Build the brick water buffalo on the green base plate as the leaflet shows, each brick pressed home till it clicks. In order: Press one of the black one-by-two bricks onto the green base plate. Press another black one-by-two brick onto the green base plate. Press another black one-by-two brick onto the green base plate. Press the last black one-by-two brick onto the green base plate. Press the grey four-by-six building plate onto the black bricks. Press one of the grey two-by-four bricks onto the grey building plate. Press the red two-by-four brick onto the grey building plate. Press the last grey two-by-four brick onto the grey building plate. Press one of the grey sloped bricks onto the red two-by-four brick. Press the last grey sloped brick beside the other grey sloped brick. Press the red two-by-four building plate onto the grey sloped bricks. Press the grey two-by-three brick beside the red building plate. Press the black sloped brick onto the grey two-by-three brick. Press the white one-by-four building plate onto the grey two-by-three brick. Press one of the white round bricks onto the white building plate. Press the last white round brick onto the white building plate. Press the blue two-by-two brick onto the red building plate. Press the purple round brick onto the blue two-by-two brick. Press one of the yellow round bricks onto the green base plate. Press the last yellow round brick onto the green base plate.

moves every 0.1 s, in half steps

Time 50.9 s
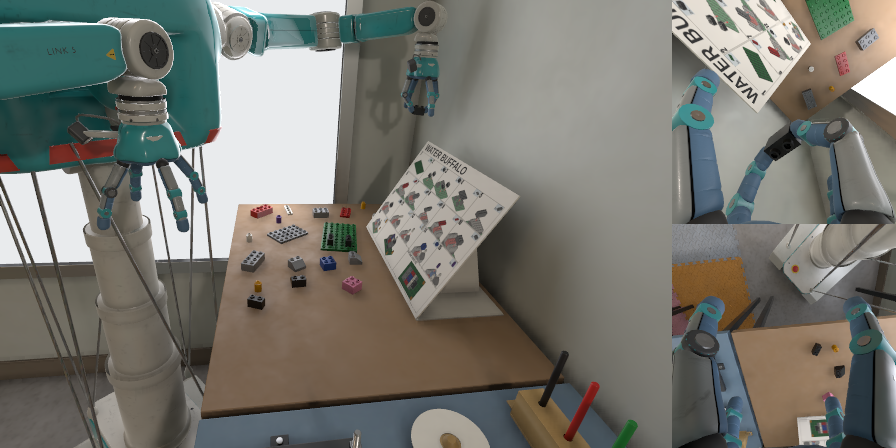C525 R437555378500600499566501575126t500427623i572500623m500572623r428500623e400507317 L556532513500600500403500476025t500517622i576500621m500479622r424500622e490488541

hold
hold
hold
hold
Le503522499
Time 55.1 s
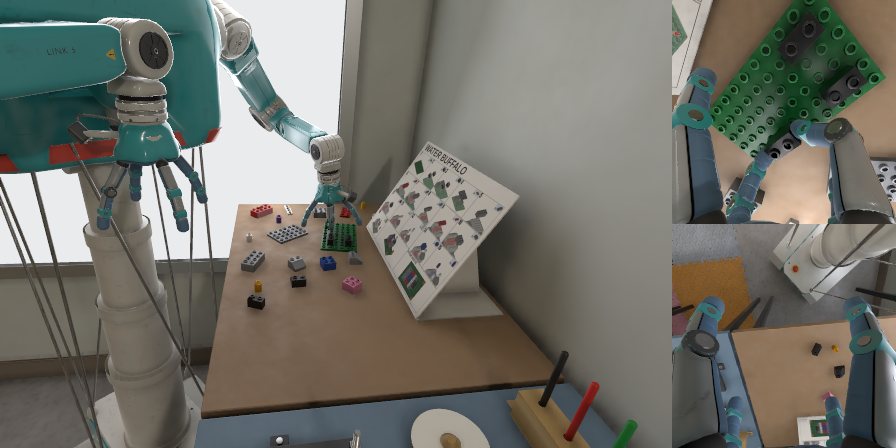C525 R437555378500600499566501575126t500427623i572500623m500572623r428500623e400507317 L503609490510599506496507400025t500517622i581500619m500479622r419500619e452543542

Li517500488r483500489
Li513500490r487500490
hold
Lr494500494
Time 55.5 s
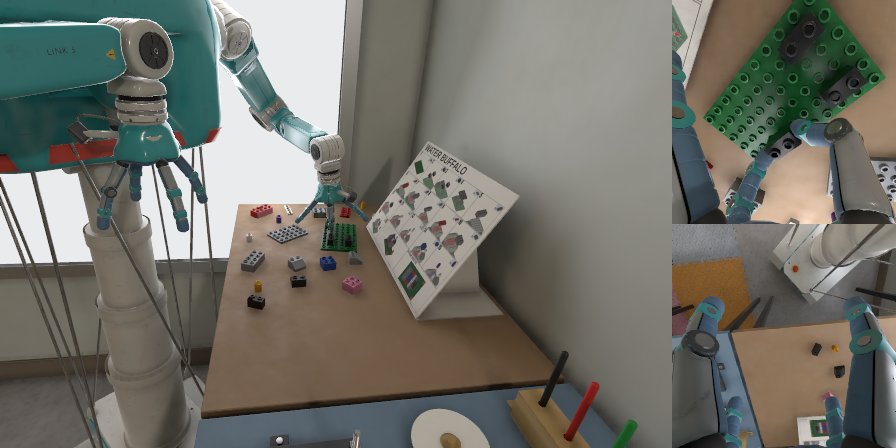C525 R437555378500600499566501575126t500427623i572500623m500572623r428500623e400507317 L503609490510599506496507400025t500517622i597500607m500479622r404500609e452543542

Lr495500495
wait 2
L500502496503498502500
L502506492505496503500
L503508495
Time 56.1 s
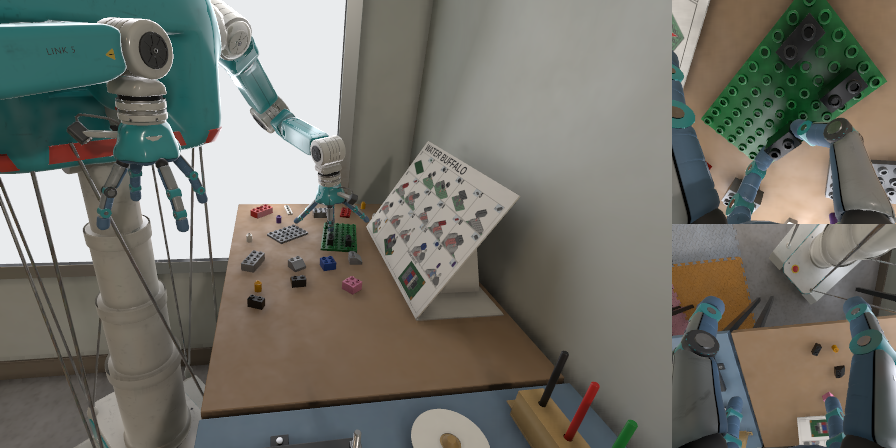C525 R437555378500600499566501575126t500427623i572500623m500572623r428500623e400507317 L503610489509599508497509400025t500517622i598500607m500479622r402500607e453544540

L499506497502500501500
L497504501
hold
hold
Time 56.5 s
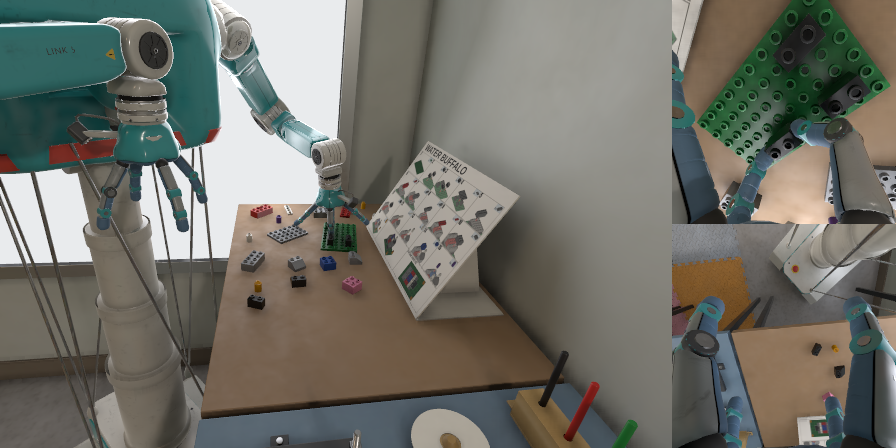C525 R437555378500600499566501575126t500427623i572500623m500572623r428500623e400507317 L503612489509599509497509400025t500517622i598500607m500479622r402500607e454545539

L500500500
hold
L502500501
L502504501
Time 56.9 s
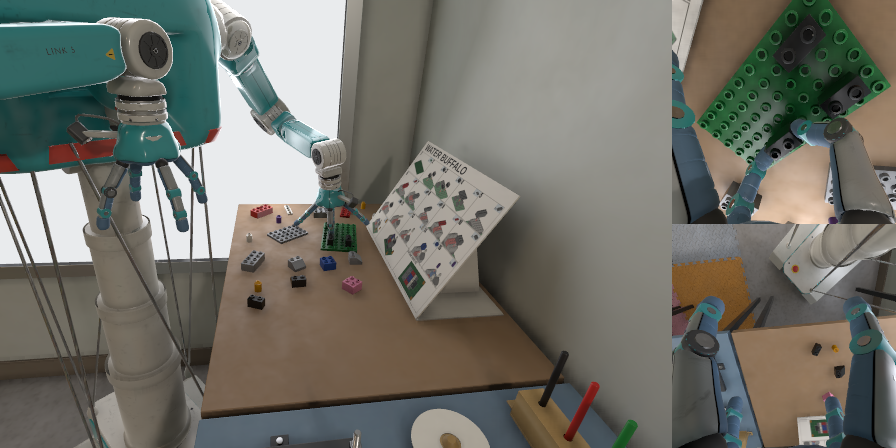C525 R437555378500600499566501575126t500427623i572500623m500572623r428500623e400507317 L503612489509599509497510400025t500517622i598500607m500479622r402500607e454545539

L500508500
L497510501
L499512502
hold
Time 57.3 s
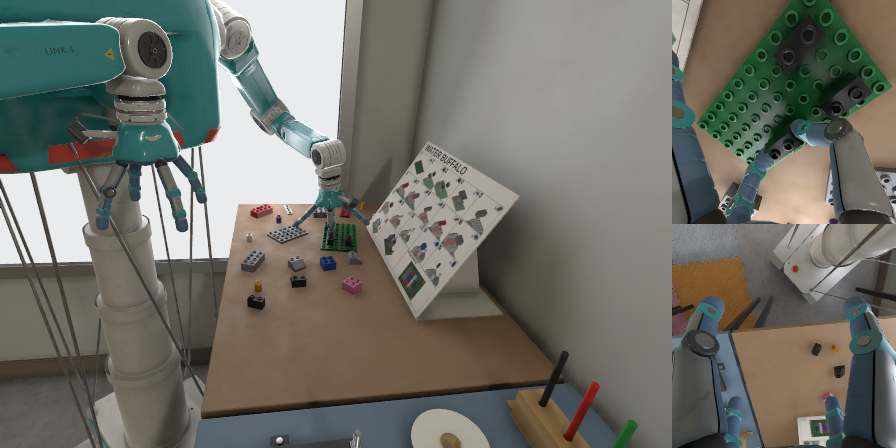C525 R437555378500600499566501575126t500427623i572500623m500572623r428500623e400507317 L503612489509599509497510400025t500517622i598500607m500479621r402500607e454545539

hold
L499510502
L499506502
hold
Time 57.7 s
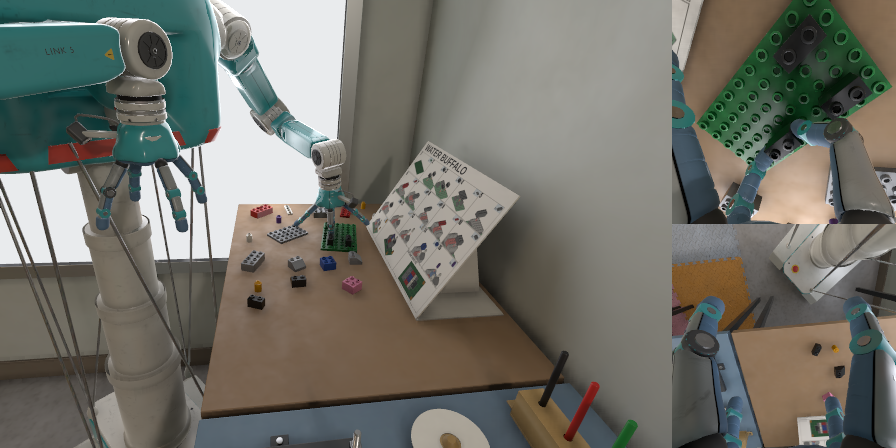C525 R437555378500600499566501575126t500427623i572500623m500572623r428500623e400507317 L503612489509599509497509400025t500517622i598500607m500479621r402500607e454545539

hold
hold
L499498502
L499492502
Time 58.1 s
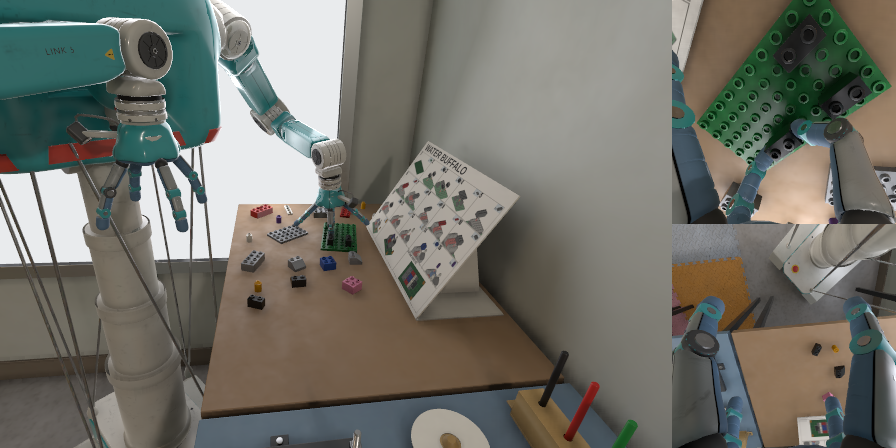C525 R437555378500600499566501575126t500427623i572500623m500572623r428500623e400507317 L503612489509599509497509400025t500518622i598500607m500480621r402500607e454545539

L500492500
hold
hold
hold
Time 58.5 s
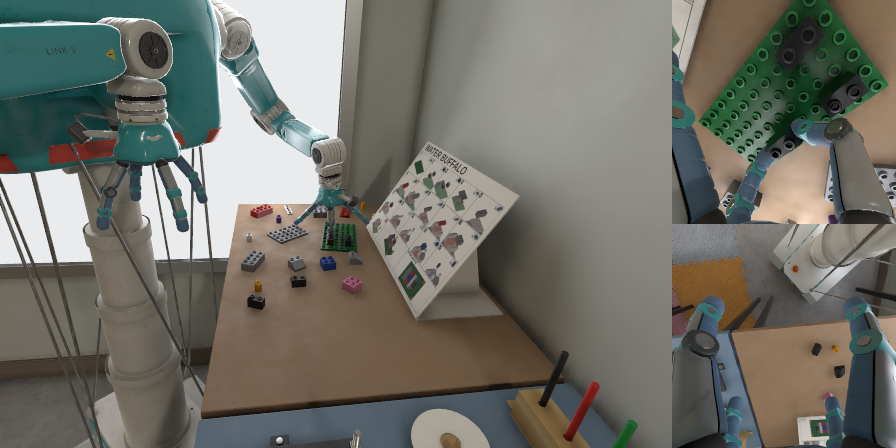C525 R437555378500600499566501575126t500427623i572500623m500572623r428500623e401507317 L503611489509599509497509400025t500518623i598500607m500480621r402500607e454545539

L501498503497498498500
L500498504492498498500
L498500503
L499502502
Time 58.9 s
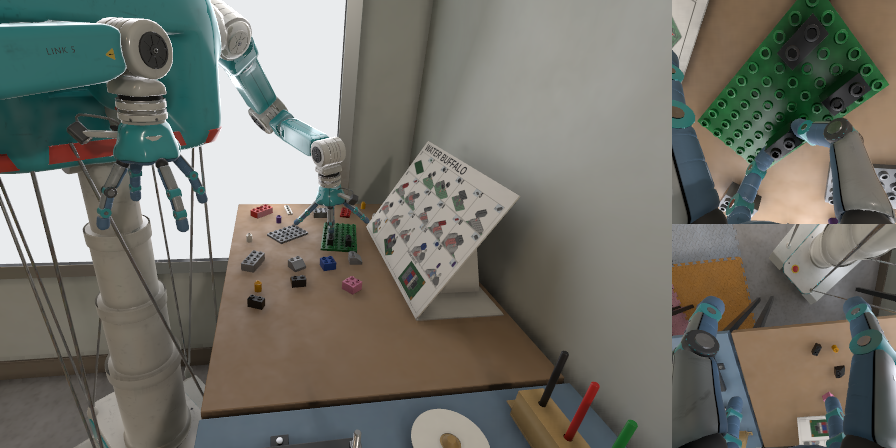C525 R437555378500600499566501575126t500427623i572500623m500572623r428500623e401507317 L503611489509599506498506400025t500518623i598500607m500480621r402500607e452545540

hold
L500500500
L498500499
L499500497
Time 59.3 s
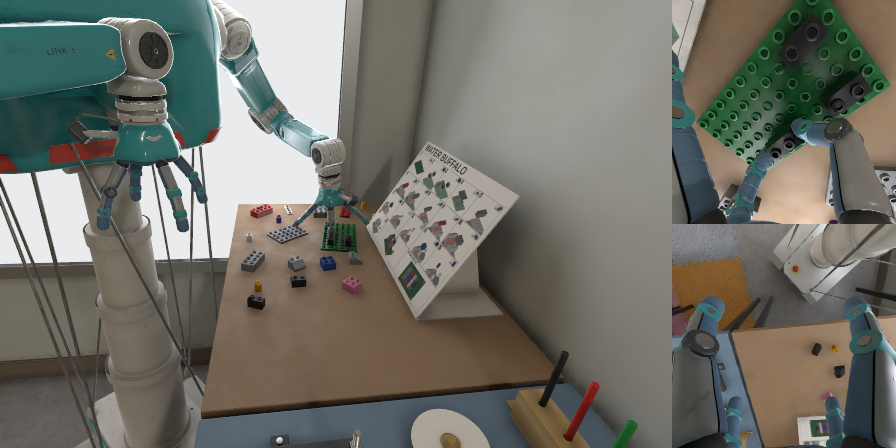C525 R437555378500600499566501575126t500427623i572500623m500572623r428500623e400507317 L503612489510599506498506400025t500518623i598500607m500480621r402500607e452545540

L501500498
L502500501
L501502503
L499506502
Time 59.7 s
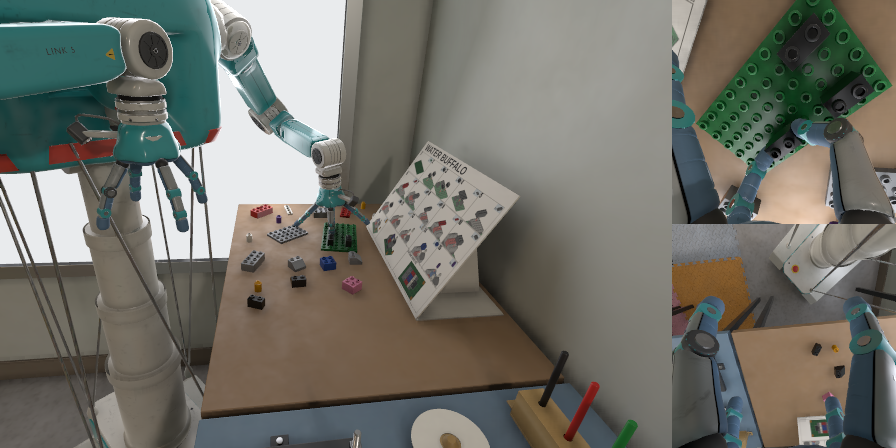C525 R437555378500600499566501575126t500427623i572500623m500572623r428500623e400507317 L503612489510599506498506400025t500518623i598500607m500480621r402500607e452545540

L499508502
L499508502
L499508502
hold
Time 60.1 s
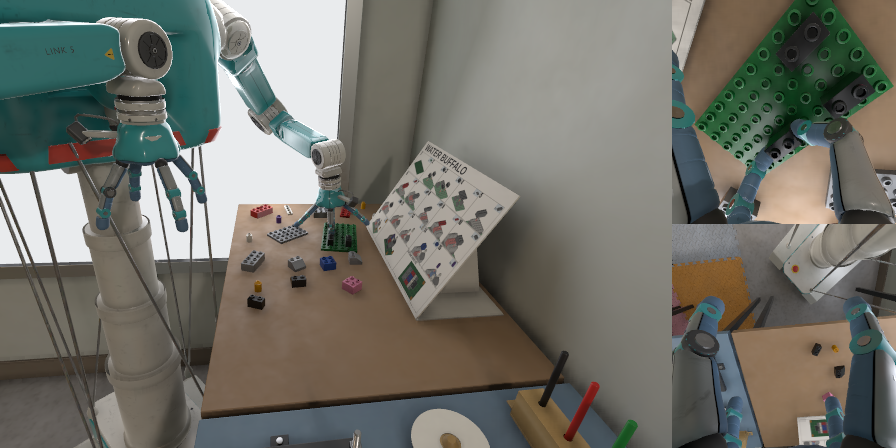C525 R437555378500600499566501575126t500427623i572500623m500572623r428500623e400507317 L503613489510599505498506400025t500517622i598500607m500479621r402500607e452545540

L499504502
L499502502
hold
L499502502
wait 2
Lt500485492m500524487r499500499
Lt500501500m500501500r499500500
Lt500502500m500499500
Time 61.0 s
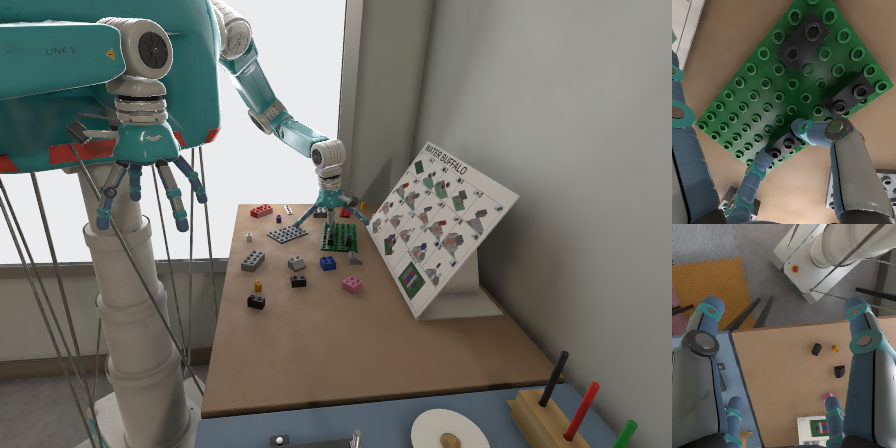C525 R437555378500600499566501575126t500427623i572500623m500572623r428500623e400507317 L503612489510599506498506400026t500518622i598500607m500479622r402500606e452545540

Lt500503500m500498500
Lt500504501m500498500
Lt500504501m500498500
L499500502t500505501
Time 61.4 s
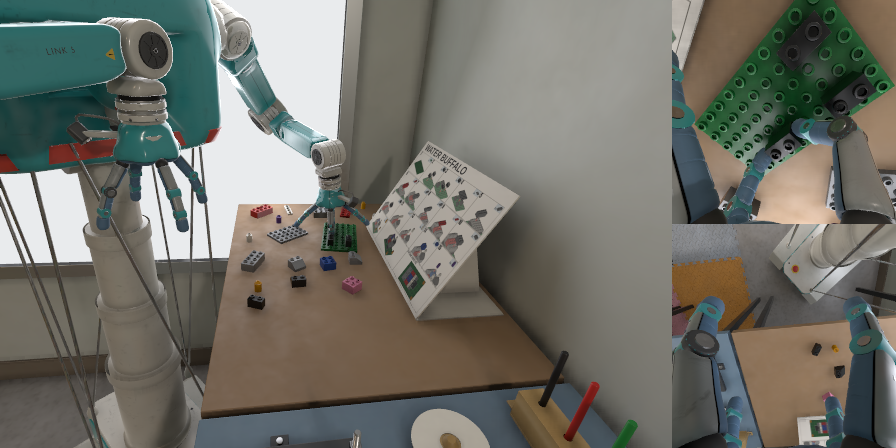C525 R437555378500600499566501575126t500427623i572500623m500572623r428500623e400507317 L503613489510599506498506400031t500520621i598500607m500475622r402500606e452545540

Lt500506502m500500499
Lm500501500
Lt500505502m500501500
L498494499t500506502e505494503
L497480498
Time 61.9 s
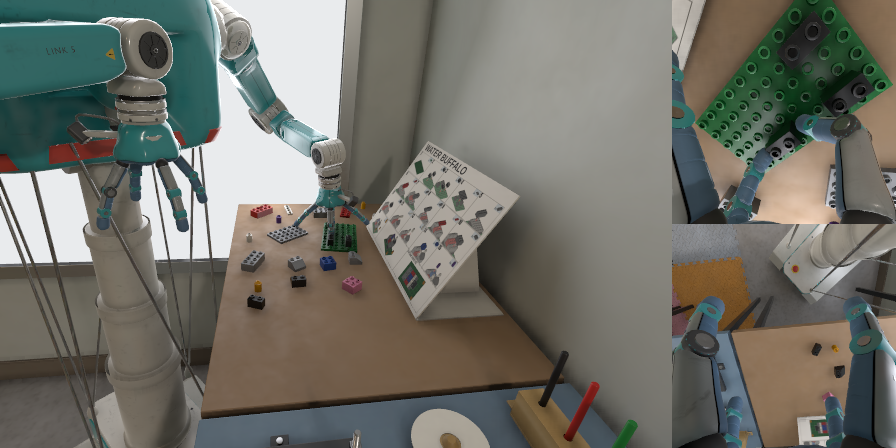C525 R437555378500600499566501575126t500427623i572500623m500572623r428500623e400507317 L503612489510599506498506400036t500525623i598500607m500476622r402500606e452545540

L497470498r500500501
L496466500t500499500
L499472502497500505500t500499500i499500501m500499501r501500502
L502486505490502517500t500500499m500498501
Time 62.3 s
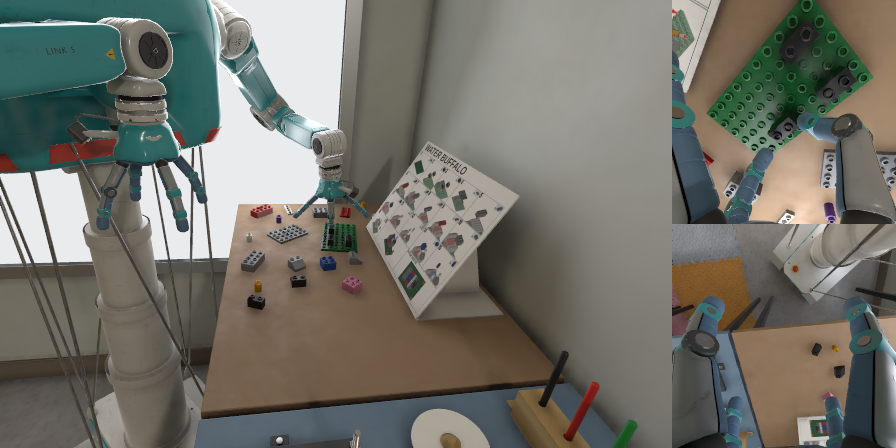C525 R437555378500600499566501575126t500427623i572500623m500572623r428500623e400507317 L502606489508600505498505400036t500525623i598500607m500476622r402500606e453543542

L505494507490502517500t500501500
L503496502495500509500i499500501m500498500r501500501
L500498500
Lm500499500
hold
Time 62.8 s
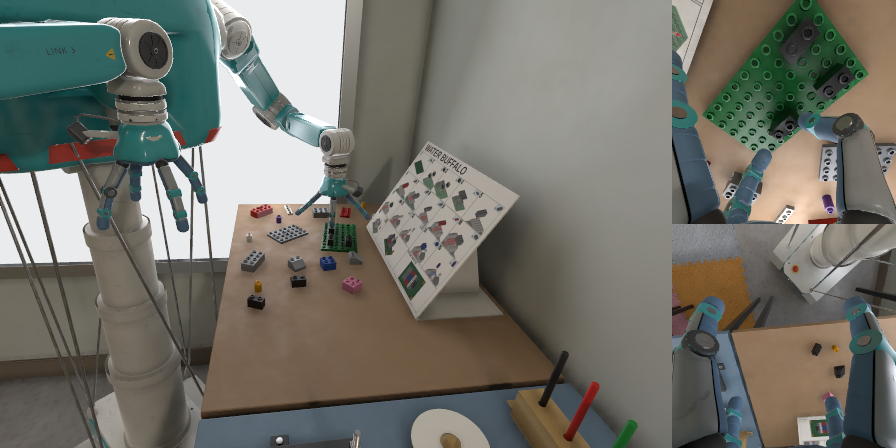C525 R437555378500600499566501575126t500427623i572500623m500572623r428500623e400507317 L503606489500600500497500400040t500526623i596500608m500474623r404500609e455542542

hold
Lt500496500m500503500
Lt500495500m500504500
Lt500495500m500504500
Lt500495500m500504500
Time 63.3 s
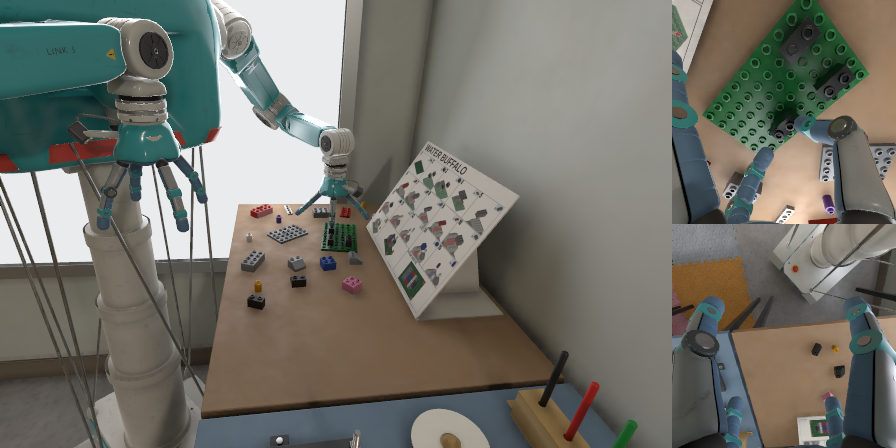C525 R437555378500600499566501575126t500427623i572500623m500572623r428500623e400507317 L503606490500600501497501400031t500521623i596500608m500477623r404500609e455542542

Lt500495500m500504500
Lt500495500m500504500
Lt500495500m500504500
Lt500495500m500504500
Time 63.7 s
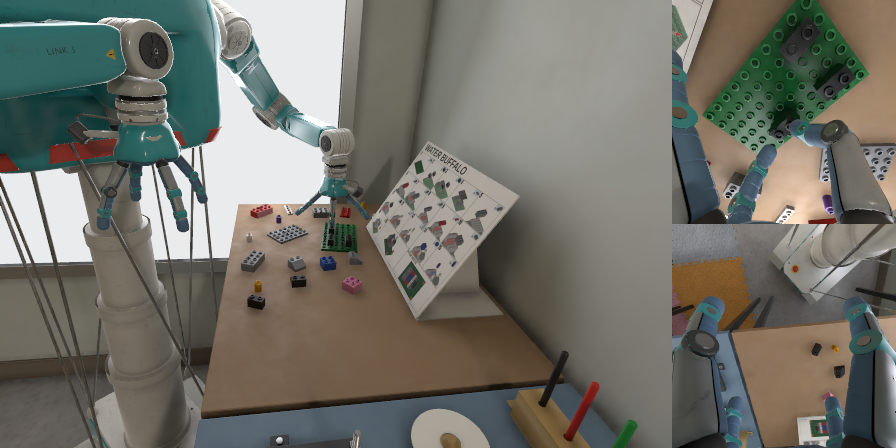C525 R437555378500600499566501575126t500427623i572500623m500572623r428500623e400507317 L503606490500600501497501400021t500515623i596500608m500481623r404500609e455542542

Lt500495500m500504500
Lt500495500m500505500
Lt500495500m500505500
Lt500495500m500505500
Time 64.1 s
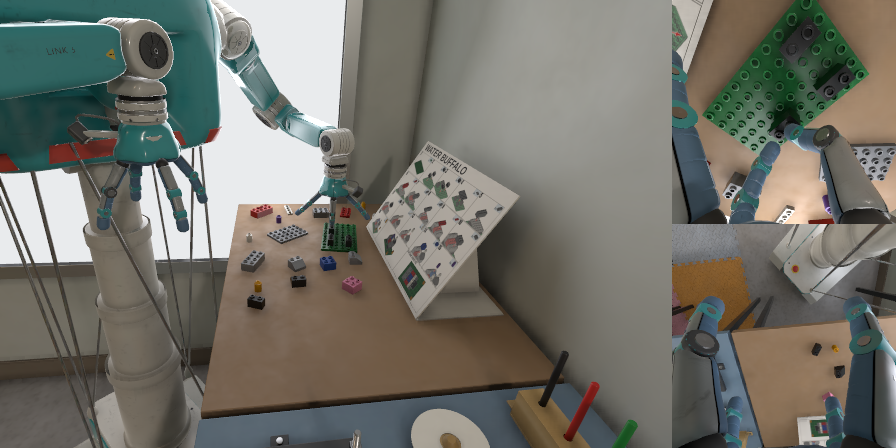C525 R437555378500600499566501575126t500427623i572500623m500572623r428500623e400507317 L503606490500600501497501400010t500509623i596500608m500486623r404500609e455542542

Lt500495500m500505500
Lt500495500m500505500
Lt500496500m500505500
Lm500505500
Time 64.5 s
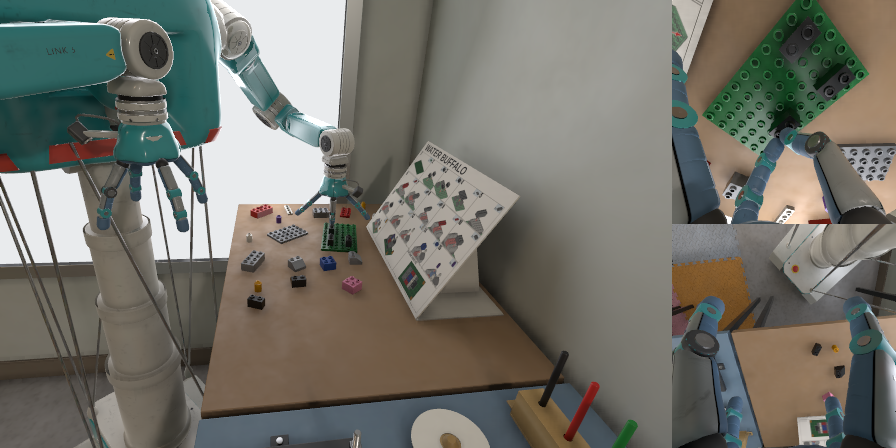C525 R437555378500600499566501575126t500427623i572500623m500572623r428500623e400507317 L503606490500600501497501400000t500504624i596500608m500491624r404500609e455542542

L500500500m500506500
L500508500t500496498m500506497
L498518499t500486490i497500503m500520486r502500502
L497520501t500492495i495500504m500511493r507500506
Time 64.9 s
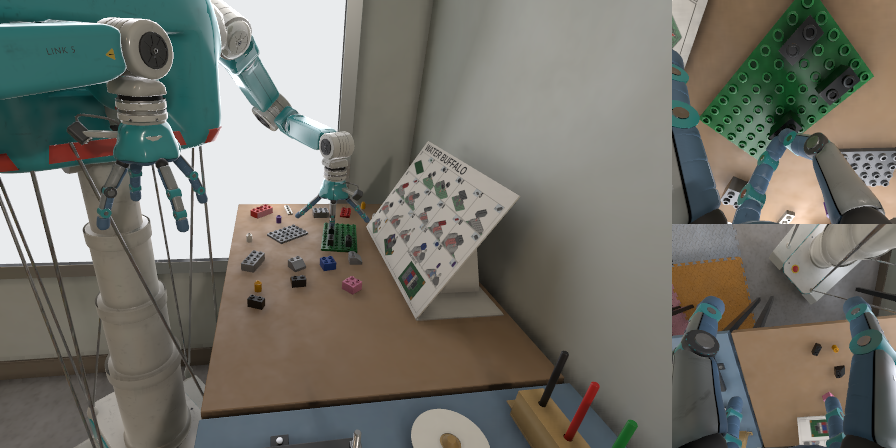C525 R437555378500600499566501575126t500427623i572500623m500572623r428500623e400507317 L503608490500600501497501400000t500503623i595500609m500495622r404500609e454542541

L497520501t500491495i495500504m500512493
L498522499t500480485i495500504m500527479
L498526499t500471474i495500504m500536464r504500503
L499526497t500469473i495500504m500536464r504500503
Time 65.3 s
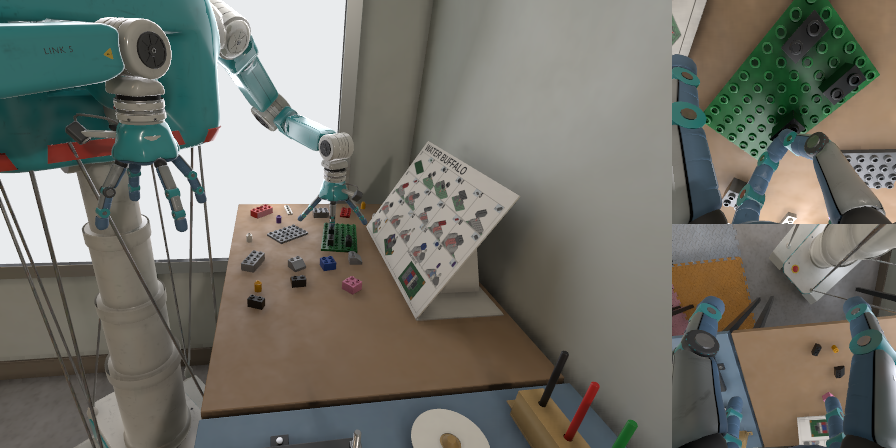C525 R436555378500600499566501575126t500427623i572500623m500572623r428500623e400507317 L503609490501600501497501400000t500502623i589500614m500497619r411500615e454543541

L502500501500500500500t500472478i494500504m500531473
Lt500476482i494500504m500527479
Lt500479486i496500502m500523484
Lt500483489m500518488r499500499
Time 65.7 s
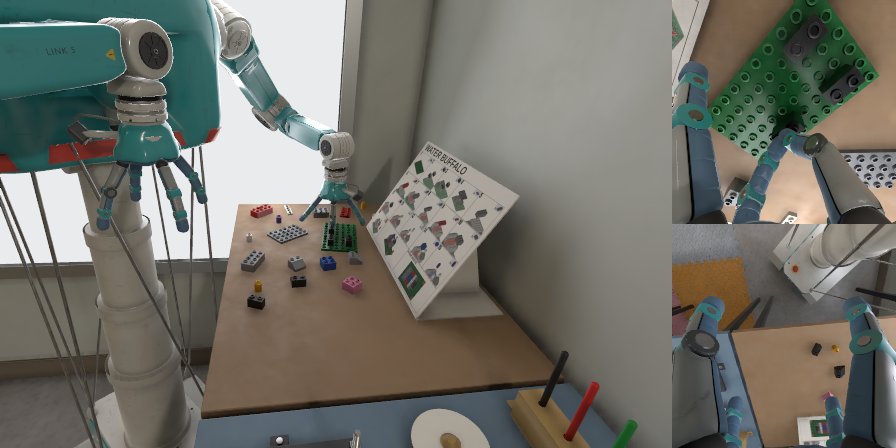C525 R437555378500600499566501575126t500427623i572500623m500572623r428500623e400507317 L503608490501600501497501400000t500503624i583500618m500496621r413500616e454543541

L500502500t500487493i500500499m500513493r497500498
L500502500t500492496i503500498m500507498r496500497
L500500500t500493496i505500497m500506498r495500496
L499500502t500494496i506500497m500506497r496500496
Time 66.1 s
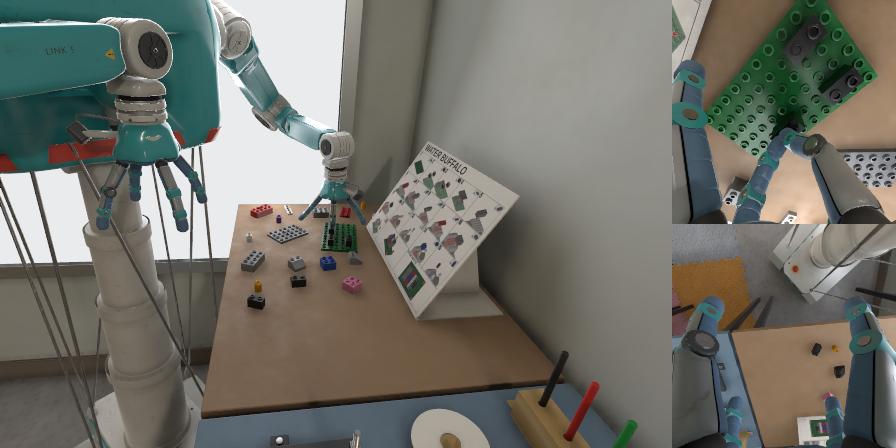C525 R437555378500600499566501575126t500427623i572500623m500572623r428500623e400507317 L504608490501600501497501400000t500503624i586500616m500495622r411500615e454543541

L499500502t500494495m500507496
L499496502t500492494m500509494
L497488501t500491494i502500498m500510494
L500482500t500490494i502500498m500512493
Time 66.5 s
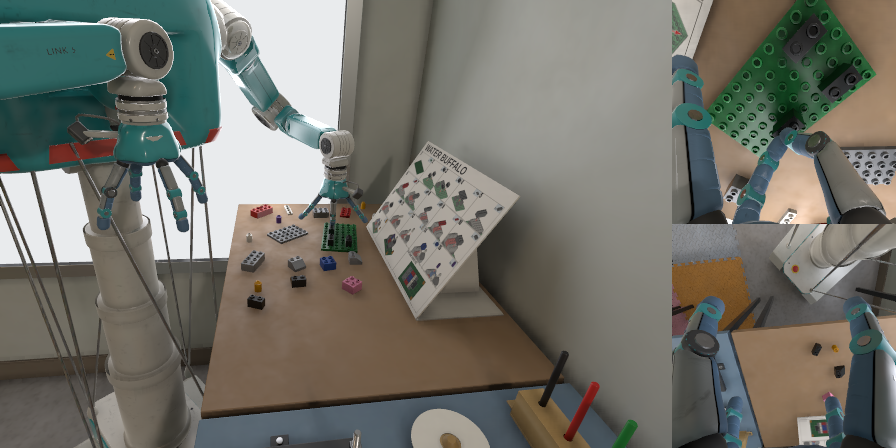C525 R437555378500600499566501575126t500427623i572500623m500572623r428500623e400507317 L503607490501600501497501400000t500504623i590500614m500496622r412500615e454542542

L500486500t500489493m500513492
Lt500488492i498500501m500514491r497500497
Lt500486492i497500502m500516491
Lt500486491i497500502m500517489r497500498
R497496498 L498494499r498500498
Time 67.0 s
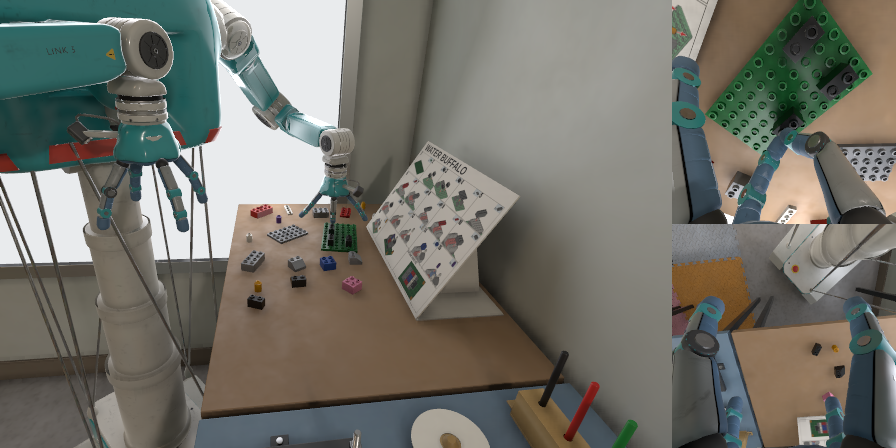C525 R437555378500600499566501575126t500427623i572500623m500572623r428500623e400507317 L503606490501600501497501400000t500504623i588500615m500496622r412500615e454542542

R489486491 L497476496t500495495i501500499m500507494
R477482480 L496460486500502500500t500509499i506500496m500492500r495500496
R462502465 L493462459500506500500t500517500i507500495m500482502r493500494
R450528454 L488472431499508502500t500516501i506500495m500482503r494500495
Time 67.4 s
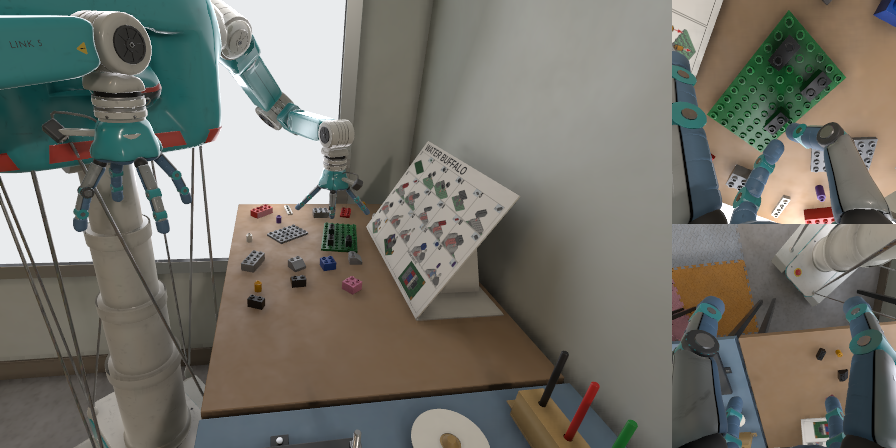C525 R431555373500600499566501575126t500427623i572500623m500572623r428500623e395506312 L502599484501600501494501400015t500515623i594500610m500487622r406500610e457542541

R443544446 L485482412499508502500
R440548444 L484490406500510500500i502500498r497500497
R440550444 L483492411500510500500t500501500i502500498m500498500
R440548444501500498500 L484494418497508501500i502500498e536530444
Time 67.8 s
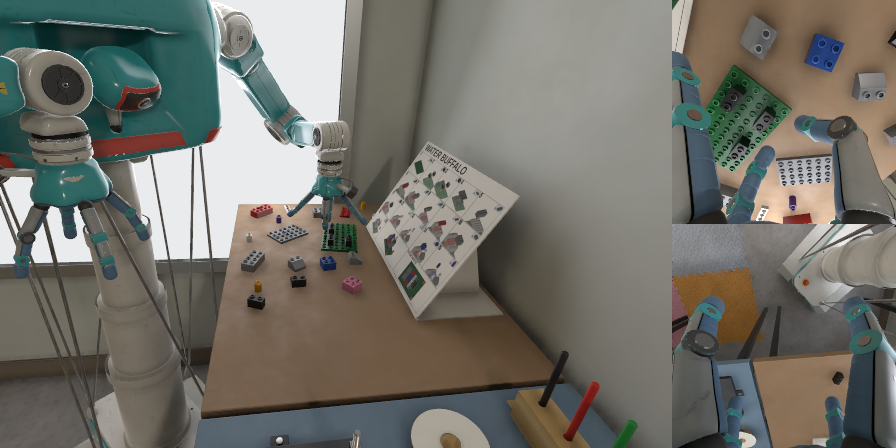C525 R420565362500600499566501575126t500427623i572500623m500572623r428500623e377511304 L499597466500600501488501401031t500522624i593500611m500478623r406500611e465550529

R442546447 L488502431497506501500t500499500e528524449
R447542455 L491510447500504500500i502500498m500501500
R460542464 L493520467500504500500i502500498
R472540473 L495524484i504500496
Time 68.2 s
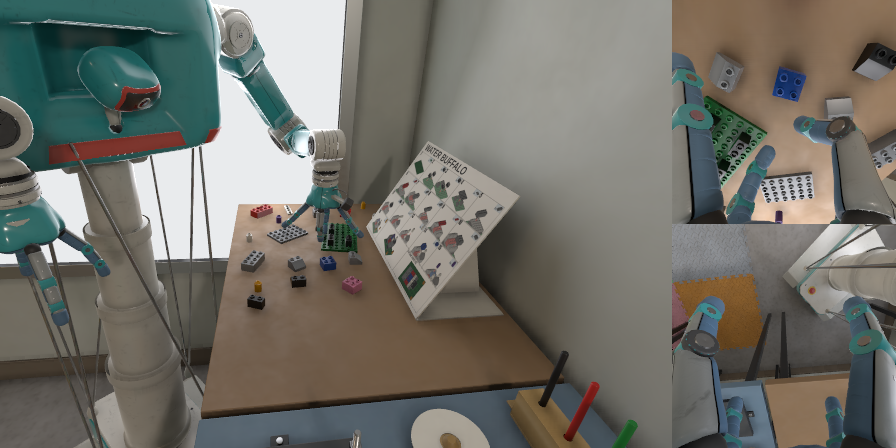C525 R408576351500600500566500575126t500427623i572500623m500572623r428500623e359513299 L497601454500600501484501401029t500521624i591500613m500479623r406500611e469554520

R481536485 L498516495
R490530492
R497516498
hold
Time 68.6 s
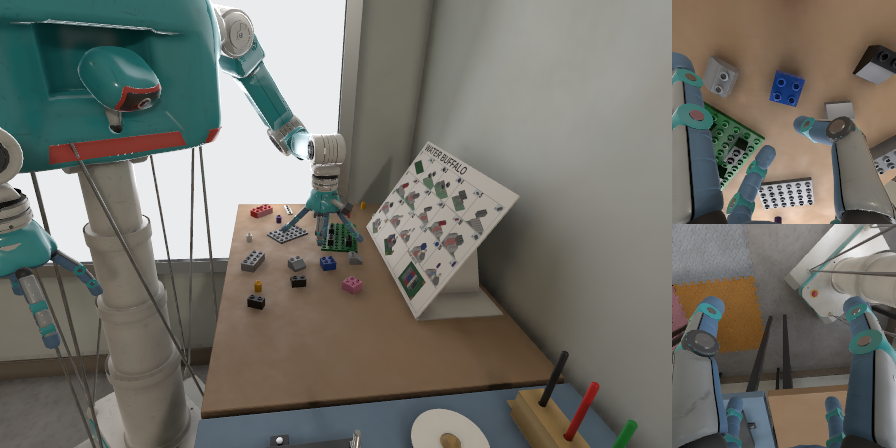C525 R406582349500600500566500575126t500427623i572500623m500572623r428500623e355515300 L497602453500600500484500401029t500521624i592500612m500479623r406500611e469555519

hold
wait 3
R500496500
R500494500
hold
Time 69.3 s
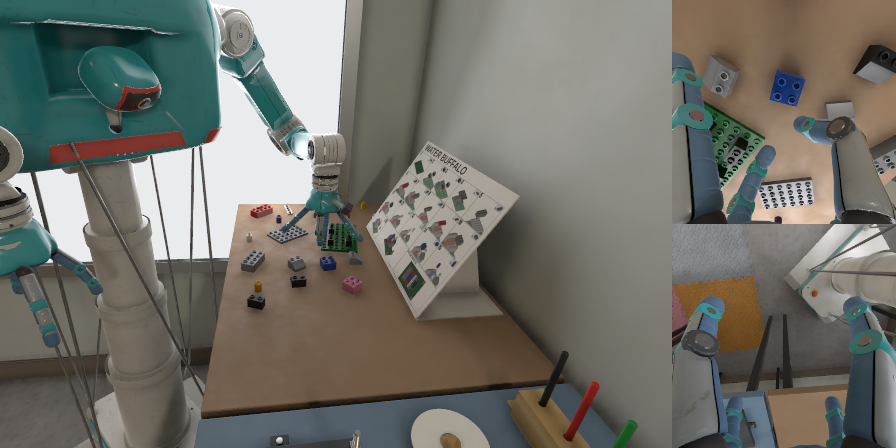C525 R406581349500600500566500575126t500427623i572500623m500572623r428500623e355515300 L497602453500600500484500401029t500521624i592500612m500479623r406500611e469555519

hold
hold
B500500506
B500500520
R499498502 L499498502 B500500538
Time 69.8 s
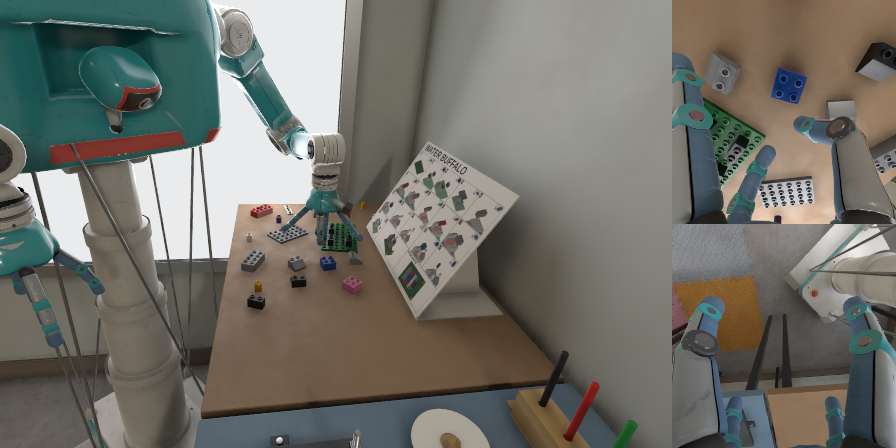C525 R408581349500600500564500577126t500427623i572500623m500572623r428500623e357515299 L497602455500600500486500401029t500521624i592500612m500479623r406500611e467555521

L498498503 B500501552
R502498501 L501498503 B500502557
B500503555
B500504543
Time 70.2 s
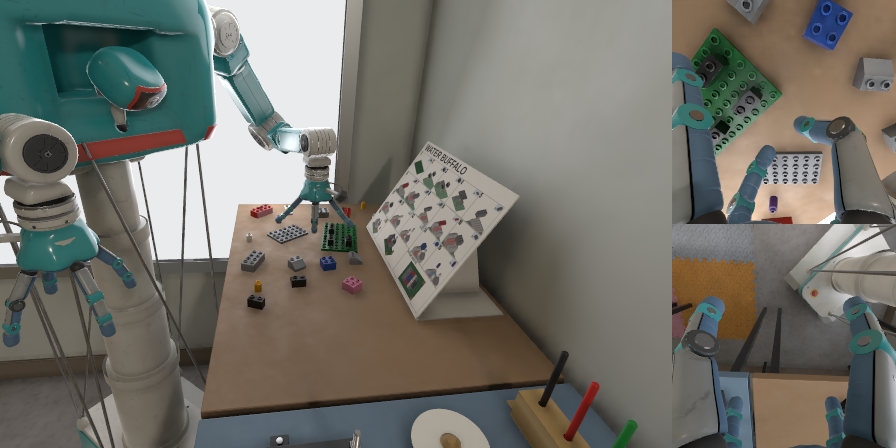C525 R420581353500600500552500586126t500427623i572500623m500572623r428500623e378515295 L491602471500600500501500400029t500521624i592500612m500479623r406500611e452555531

B500506525
hold
R498498499 L499498497
hold
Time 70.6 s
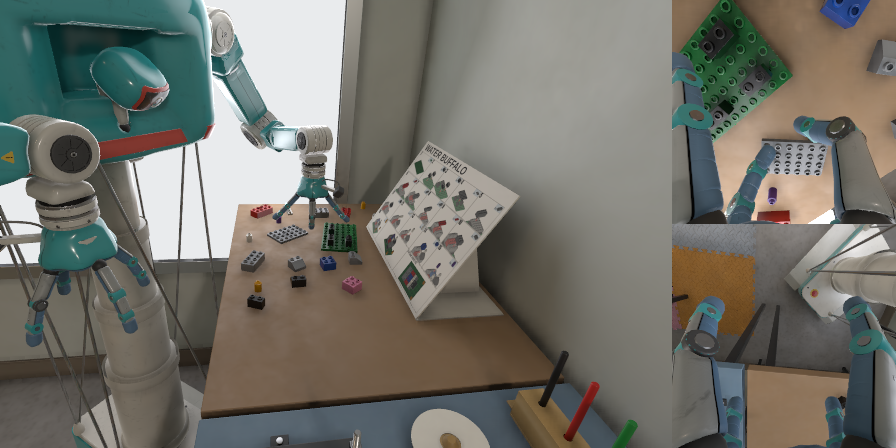C525 R423581353500600500548500588126t500427623i572500623m500572623r428500623e384515294 L489602475500600500506500400029t500521624i592500612m500479623r406500611e447555533

hold
hold
hold
L491496479 B500500500
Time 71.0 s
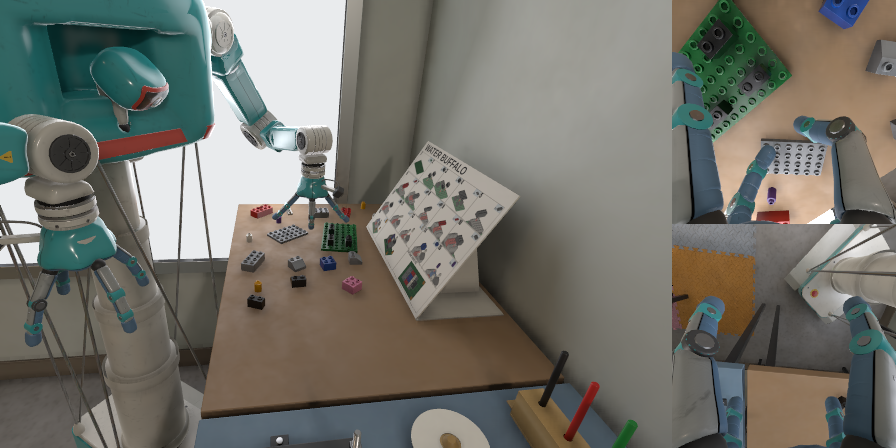C525 R423581353500600500548500588126t500427623i572500623m500572623r428500623e384515294 L489602475500600500506500400029t500521624i592500612m500479623r406500611e447555533

L480498454
L474504431500504500500
L467508415500508500500
L465506407500512500500
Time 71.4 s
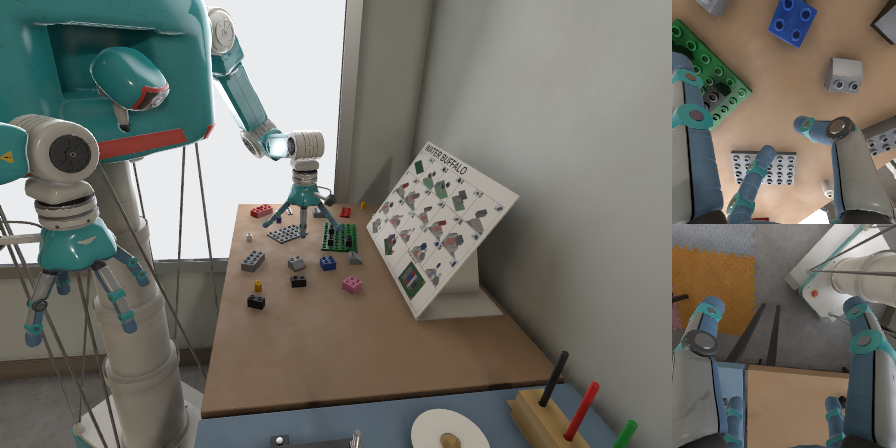C525 R423581353500600500548500588126t500427623i572500623m500572623r428500623e384515294 L485603464500600500504500400029t500521624i592500612m500479623r406500611e449560523

L463500402500516500500e523522426
L463494397500518500500e526518421
L466488396500520500500e524516415
L468484397498520499500e522512411
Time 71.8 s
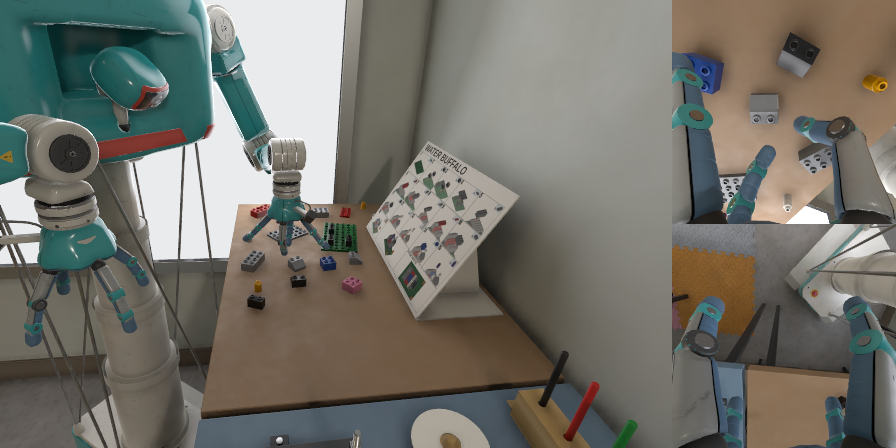C525 R423581353500600500548500588126t500427623i572500623m500572623r428500623e384515294 L476603439500600501489501401029t500521624i592500612m500479623r406500611e454565505

L468486397498520499500e518506410
L470490401499518502500e514500409
L474492407499514502500e511496415
L477494418500510500500
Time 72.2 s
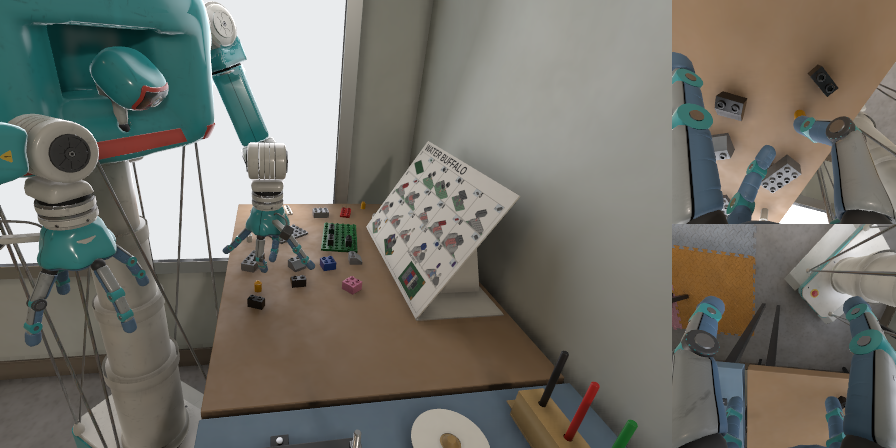C525 R423581353500600500548500588126t500427623i572500623m500572623r428500623e384515294 L470601417500600500476500403029t500521624i592500612m500479623r406500611e457565486

L481498432500508500500
L484506450
L490512469
L496508486
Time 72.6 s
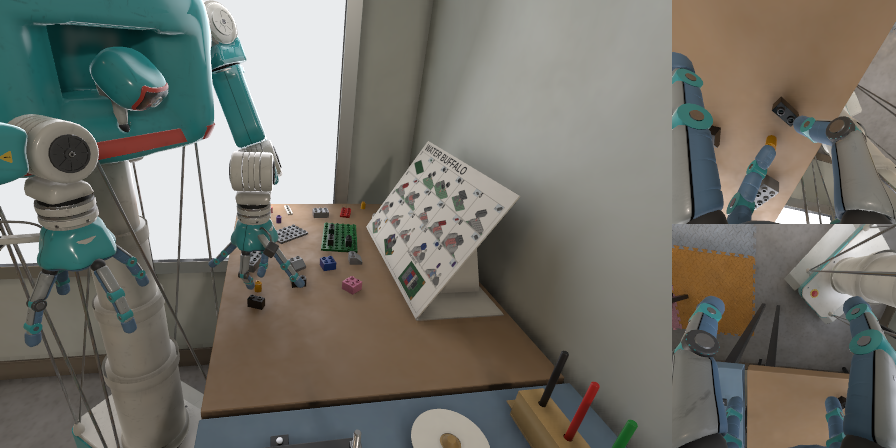C525 R423581353500600500548500588126t500427623i572500623m500572623r428500623e384515294 L466602406500600501473500404029t500521624i592500612m500479623r406500611e456564475

L499502497498500499500
hold
hold
L500518500
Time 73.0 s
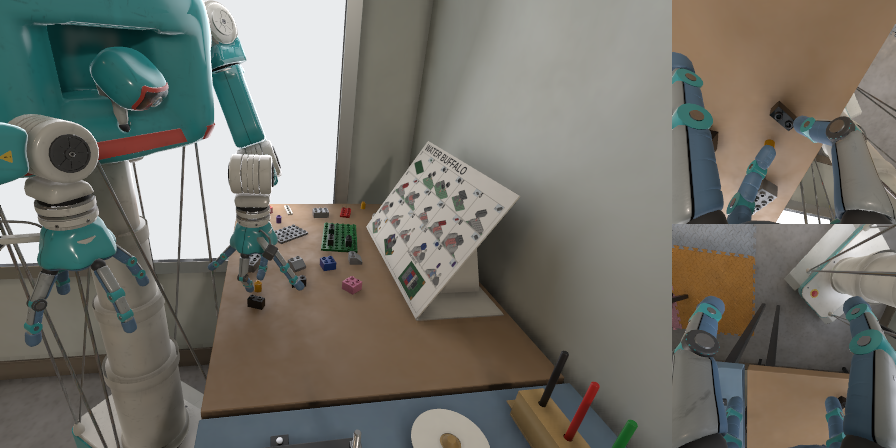C525 R423581353500600500548500588126t500427623i572500623m500572623r428500623e384515294 L466603405500600500473500404029t500521624i592500612m500479623r406500611e456564475

L500538500500498500500
L498542499
L498534499
L499526502e502500505
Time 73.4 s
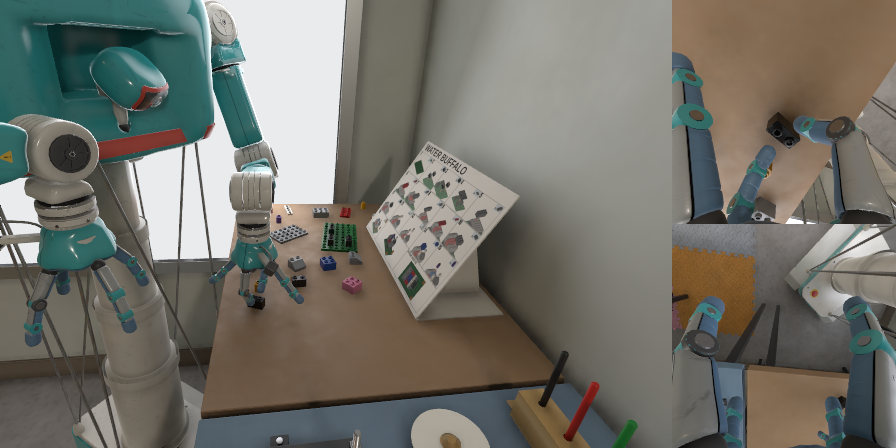C525 R423581353500600500548500588126t500427623i572500623m500572623r428500623e384515294 L466611405500600500474500404029t500521624i592500612m500479623r406500611e454565476

L499516502
L500506500
L500500500
hold
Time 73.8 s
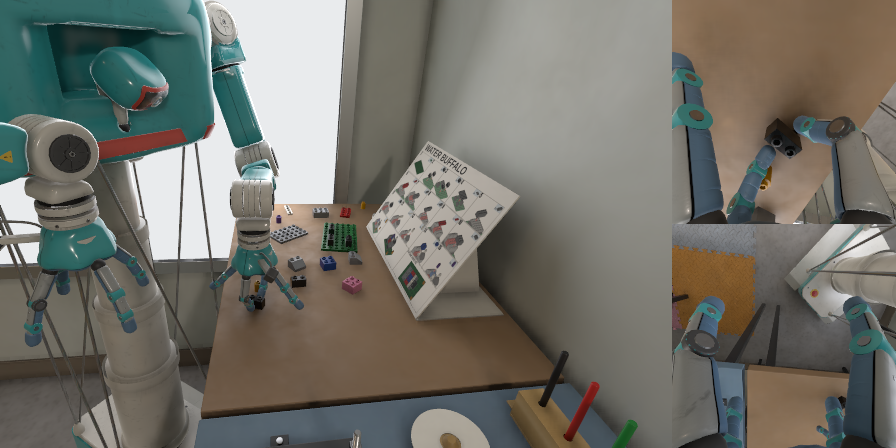C525 R423581353500600500548500588126t500427623i572500623m500572623r428500623e384515294 L466614405500600500474500404029t500521624i592500612m500479623r406500611e455565476

L499498502
Lt500495500m500504500r498500498
Lt500494500m500505500
Lt500494500m500505500
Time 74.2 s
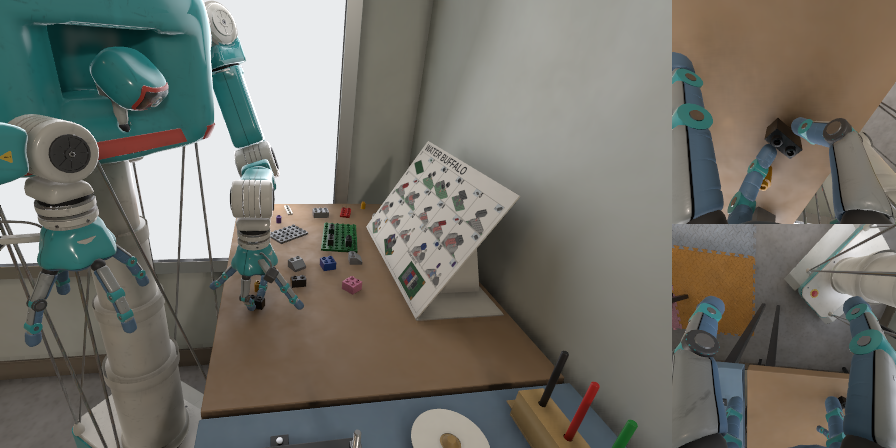C525 R423581353500600500548500588126t500427623i572500623m500572623r428500623e384515294 L466614405500600500474500404025t500519624i592500612m500481623r406500611e455565476

Lt500494500m500506500
Lt500494500m500506500r497500497
Lt500494500m500506500
Lt500494497m500509496
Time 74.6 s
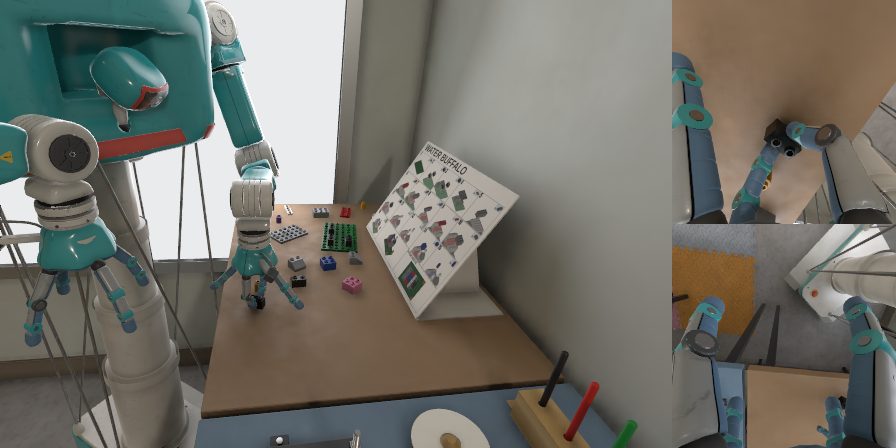C525 R423581353500600500548500588126t500427623i572500623m500572623r428500623e384515294 L466614405500600500474500404013t500512624i592500612m500486624r407500611e455565476

Lt500482488i502500498m500525482r499500499
Lt500473478i499500501m500537466r502500501
Lt500470474i497500502m500539461r504500503
L500494500t500471475i496500503m500539462r504500503
